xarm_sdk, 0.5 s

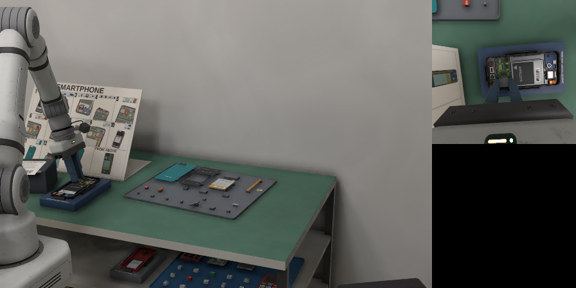R 510 126 847, 1 -26 -97, -100 -4 0, 20. Base. Camera -952 -996 1539, 87 39 -31, 41 -91 -1
arm.set_servo_cartesian([510.0, 126.4, 846.9, 179.8, -15.0, -87.4])
arm.set_gripper_position(151)
base.move(0.0, 0.0, 0.0)

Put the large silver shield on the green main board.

arm.set_servo_cartesian([509.9, 126.5, 851.2, 179.8, -15.0, -87.4])
arm.set_gripper_position(182)
base.move(0.1, 0.0, 0.0)
